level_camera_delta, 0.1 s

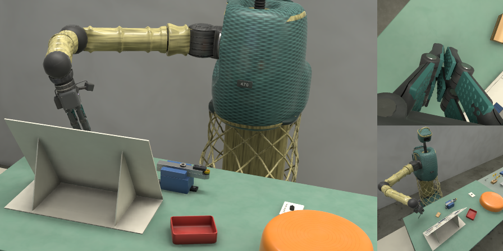R -318 777 1759, 29 95 6, 18 0 -98, 4. Camera 902, 2 39 92, 100 -4 0

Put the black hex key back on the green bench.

R498545501500497501496
